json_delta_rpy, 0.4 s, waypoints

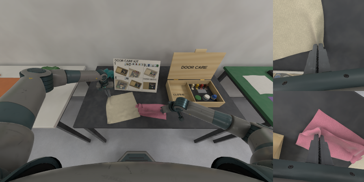R 499 -215 33, 31 18 -93, -29 95 9, 2. L 660 258 21, 0 0 -100, -10 100 0, 3. Base. Head 0 52. Camera 131 0 772, 61 0 -79, 0 -100 0

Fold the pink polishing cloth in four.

{"right": {"position": {"x": 0.0, "y": 2.2, "z": 0.2}, "rotation": {"roll": -0.4, "pitch": 0.3, "yaw": -0.3}, "grip": 0.00}, "left": {"position": {"x": -0.1, "y": 2.5, "z": -0.9}, "rotation": {"roll": 0.0, "pitch": 0.0, "yaw": 0.2}, "grip": 0.04}}
